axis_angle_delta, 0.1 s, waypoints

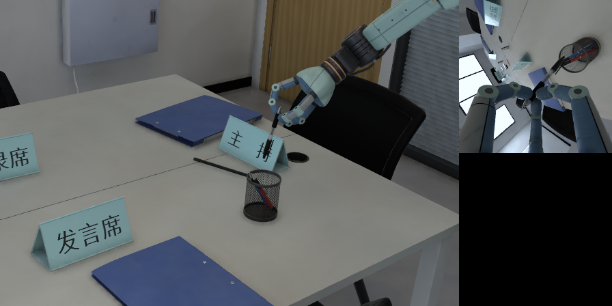R 257 -541 247, 72 -26 -65, -19 82 -53, 9, tips 0 -14 132, 9 5 132, -10 7 132. Camera 1399 562 888, -61 -67 -42, -76 65 8

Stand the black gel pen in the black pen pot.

position: -0.1 1.1 -0.6; rotation: 0.61 -0.15 -0.78 13.2; gripper: 0.0; thumb: 0.0 0.5 -0.3; index: -0.1 -0.1 0.0; middle: 0.5 -0.9 -0.6
